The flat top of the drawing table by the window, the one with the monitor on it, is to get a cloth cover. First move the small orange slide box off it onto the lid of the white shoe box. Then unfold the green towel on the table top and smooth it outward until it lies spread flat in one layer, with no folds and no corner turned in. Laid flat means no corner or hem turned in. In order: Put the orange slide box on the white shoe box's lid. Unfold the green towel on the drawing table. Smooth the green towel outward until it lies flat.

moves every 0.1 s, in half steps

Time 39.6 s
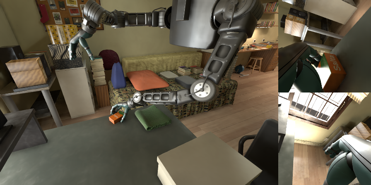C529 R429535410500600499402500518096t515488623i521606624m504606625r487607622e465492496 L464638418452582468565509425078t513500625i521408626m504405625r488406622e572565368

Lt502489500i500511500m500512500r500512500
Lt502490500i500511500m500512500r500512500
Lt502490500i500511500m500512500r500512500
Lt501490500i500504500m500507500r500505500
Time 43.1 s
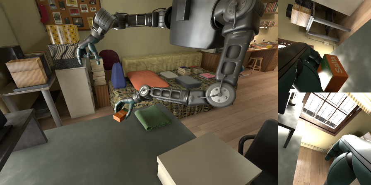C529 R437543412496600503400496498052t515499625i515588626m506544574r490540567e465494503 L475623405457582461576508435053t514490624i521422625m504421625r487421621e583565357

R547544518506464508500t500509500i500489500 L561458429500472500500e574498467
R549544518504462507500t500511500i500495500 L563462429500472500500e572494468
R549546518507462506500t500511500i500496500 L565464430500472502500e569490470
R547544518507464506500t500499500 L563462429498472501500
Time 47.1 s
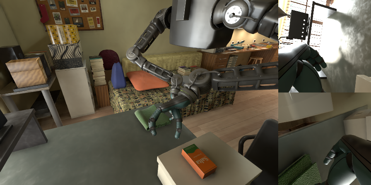C529 R545626405437576486553529420030t515515625i515578625m506544575r490540566e493549478 L522584328484576437598507483062t515491624i521414625m504413625r488414622e633518318

L442472518496534501500t500495500m500502500
L442472518494534499500t500497500i500504500m500504500r500504500
L442472518494534499500t500497500i500502500m500501500
L442474518496532499500t500492500i500505500m500503500r500504500
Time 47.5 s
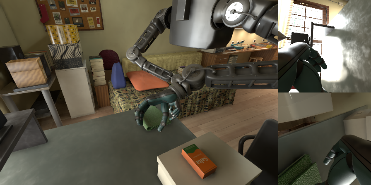C529 R545626405437576486553529420030t515515625i515578625m506544575r490540566e493549478 L509578332469574440591505459055t515487624i521418625m504416625r488418622e628521317

L444472517496532499500t500499500i500501500m500501500
L442472516494534499500t500494500i500505500m500503500r500504500
L442472516494534499500t499500500i500503500m500505500
L442472518494534499500t500496500m500501500r500504500
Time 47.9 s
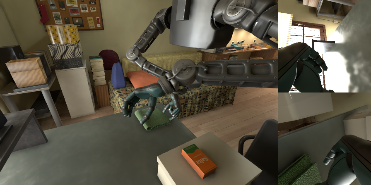C529 R545626405437576486553529420030t515515625i515578625m506544575r490540566e493549478 L496572336455572447578502438046t515483624i521423625m504421625r488422622e620522315

L442472516496534499500t500499500i500502500m500504500
L445474515496532499500t500496500i500503500m500501500
L465484510498520500500t501490498i500507499m500504499
Lt500498500i500501500m500501500
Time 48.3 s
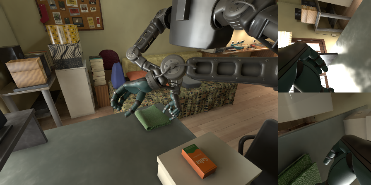C529 R545626405437576486553529420030t515515625i515578625m506544575r490540566e493549478 L486568339447571454565500424035t515476624i521428625m504423625r488424622e612522313

R502500500 Lt500503500m500502500
L502500499
hold
Re510520525
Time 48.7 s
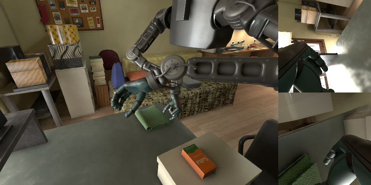C529 R545626404437576486553529420030t515515625i515578625m506544575r490540566e493549478 L487568339447571454566500424041t515481624i521425625m504424625r488424622e612522313

R502500500e524538551
Re534544562
Re538540561
Re543538558
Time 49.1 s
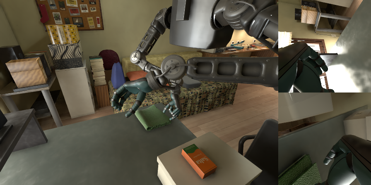C529 R545626405437576487553530420030t515515625i515578625m506544575r490540566e500557490 L487568339447571454566500425041t515481624i521425625m504424625r488424622e612522313

R502500500e546536555
Re549534551
Re553532550
Re556528547
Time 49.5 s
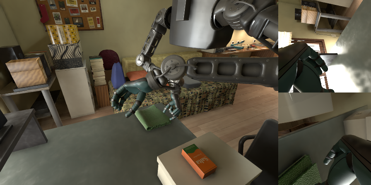C529 R546626405437576487553529420030t515515625i515578625m506544575r490540566e510564501 L487568339447571454566500425041t515481624i521425625m504424625r488424622e612522313

Re542518531
hold
hold
R499518498
